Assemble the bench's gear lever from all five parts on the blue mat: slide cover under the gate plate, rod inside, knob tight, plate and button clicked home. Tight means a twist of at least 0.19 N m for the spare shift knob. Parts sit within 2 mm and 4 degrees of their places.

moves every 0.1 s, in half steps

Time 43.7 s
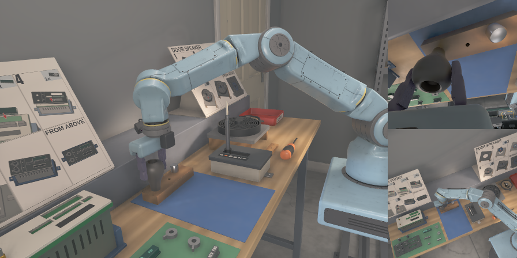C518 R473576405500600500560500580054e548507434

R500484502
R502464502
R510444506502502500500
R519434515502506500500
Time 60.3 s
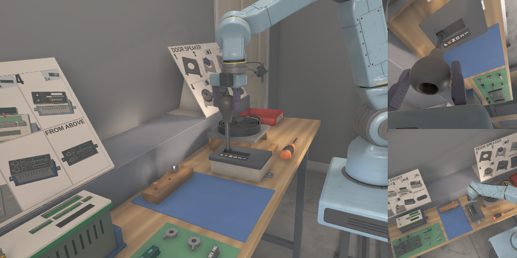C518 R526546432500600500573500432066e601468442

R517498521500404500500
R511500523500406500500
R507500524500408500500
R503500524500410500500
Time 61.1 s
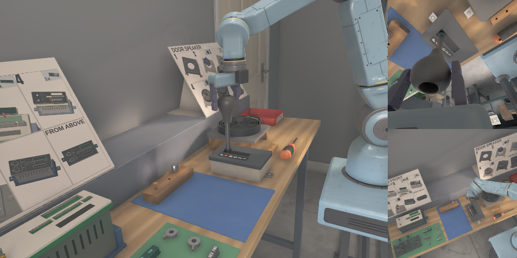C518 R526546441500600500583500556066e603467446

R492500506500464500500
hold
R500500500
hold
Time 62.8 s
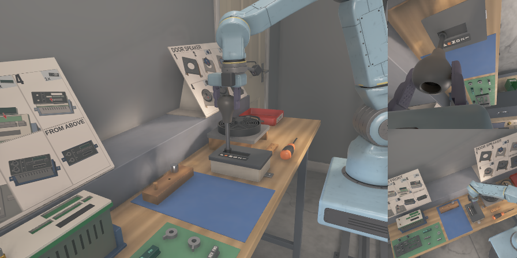C518 R525546432500600500573500432054e601468441

R481500487500596500500
R478500491500596500500
R476500495500600502500
R474500501500602502500
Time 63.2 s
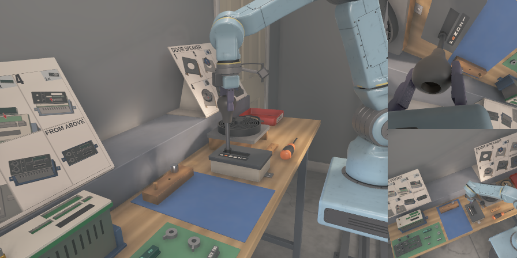C518 R521546430500600500509500400054e597469439

R476500505500604500500
R476500509500606500500
R477500515500608500500
R481500519500608500500
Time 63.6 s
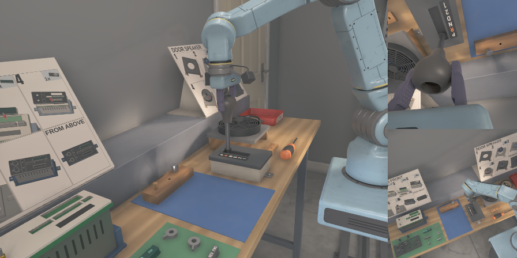C518 R516546432500600500434500425054e593471437

R485500521500610500500
R491500524500608500500
R497500526500610500500
R501500526500608500500
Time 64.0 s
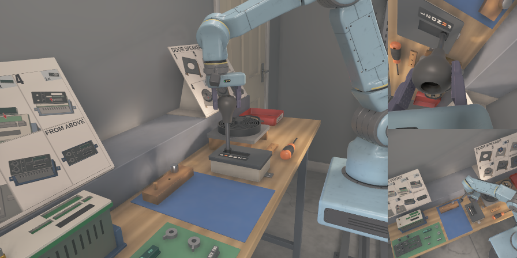C518 R513546437500600500400500498054e591471435

R507500524500608500500
R511500523500608500500
R517500521500608500500
R517500515500600500500
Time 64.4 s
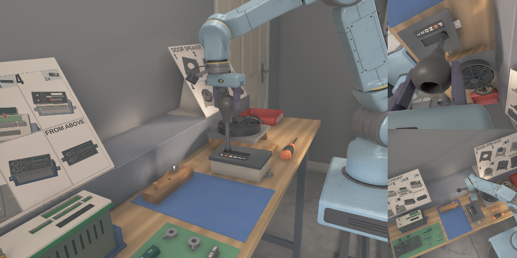C518 R515546442500600500431500572054e592471434

R517500511500584500500
R514500507500560500500
R508500502500530500500
hold
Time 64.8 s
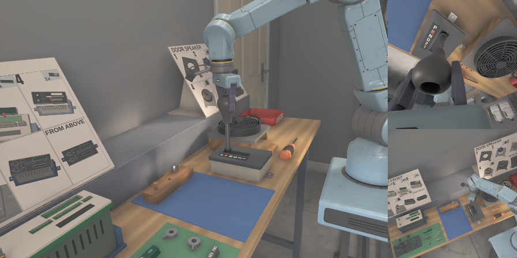C518 R518546443500600500470500595054e595470433

hold
R500500500500500500512
hold
hold
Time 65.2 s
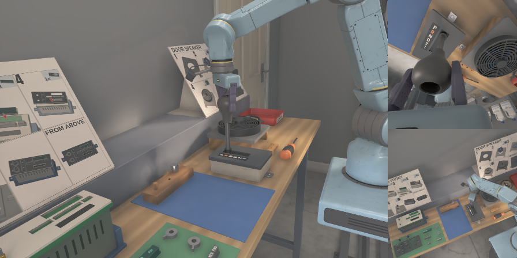C518 R518546444500600500471500596066e595470433

hold
R500500498500498500500
R494500500500476500500
R486500501500448498500
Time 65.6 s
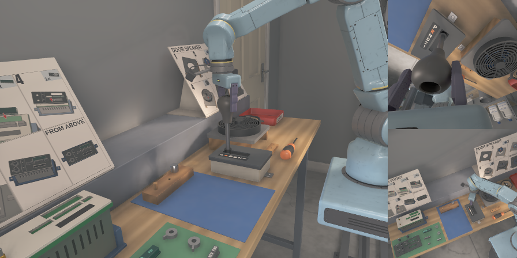C518 R517546443500600500463500593066e594470433

R478500497500422498500e482508499
R479500487500404500500
R481500477500392500500
R485502475500390500500
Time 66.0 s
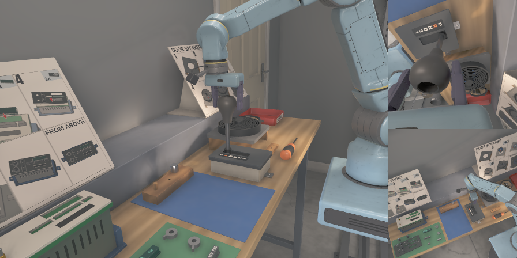C518 R513546441500600500413500549066e590472434

R491500472500390500500
R499500470500390500500
R505500470500390500500
R509500470500390500500
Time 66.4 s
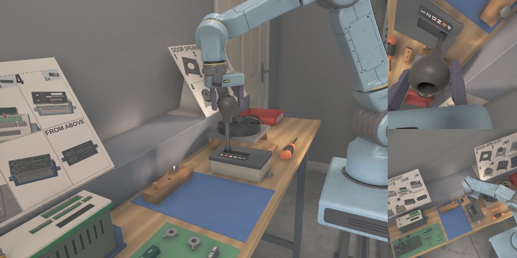C518 R512546435500600500406500467066e590472436

R515500475500390500500
R521500479500390500500
R525500483500392500500
R527498489500396500500
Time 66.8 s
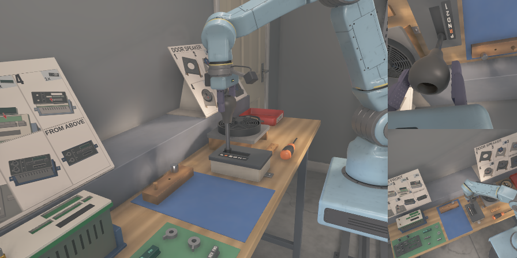C518 R517546430500600500461500408066e594470438

R526500497500398500500
R528500501500400500500
R528500503500402500500
R524500509500402500500
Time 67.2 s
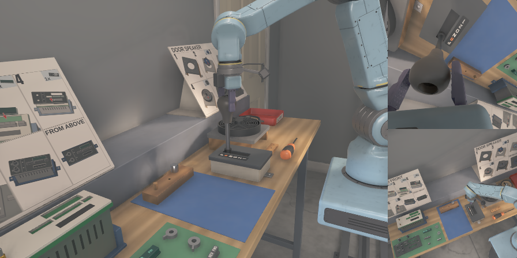C518 R523546430500600500536500407066e599468440

R521500515500404500500
R519500519500404500500
R517498521500404500500
R511500523500408500500
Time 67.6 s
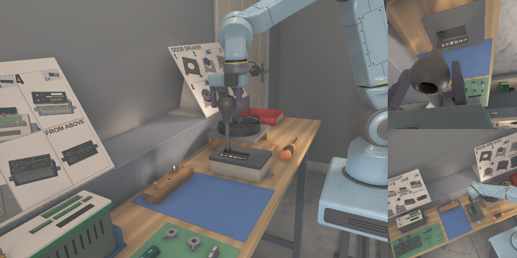C518 R527546433500600500589500455066e603467442

R507500524500408500500
R503500526500408500500
R499500526500408500500
R493500524500412500500
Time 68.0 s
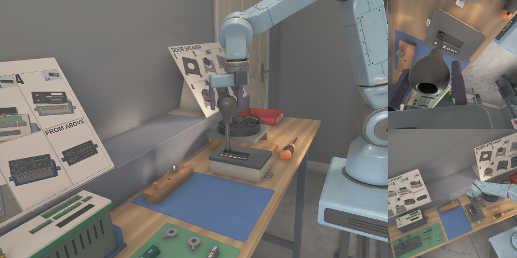C518 R528546439500600500597500523066e604467445

R487500517500420500500
R485500511500434500480
R492500506500464500500
hold
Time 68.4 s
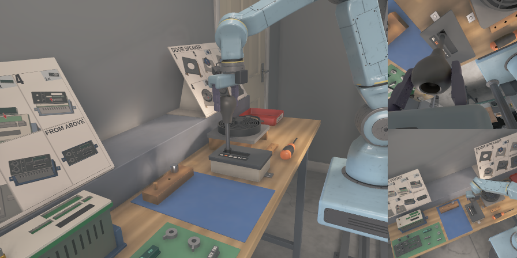C518 R525546441500600500577500564055e602468447

hold
hold
hold
hold
hold
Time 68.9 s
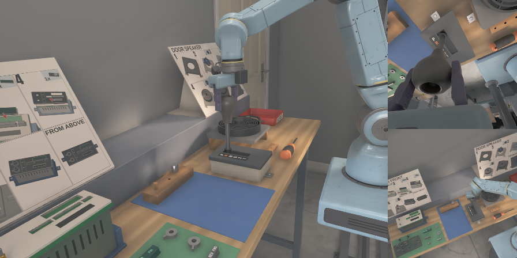C518 R525546441500600501577500564055e601468447

R504500494498528500500
R507500488498558500500
R507500482500580500500
R505500478500590500500
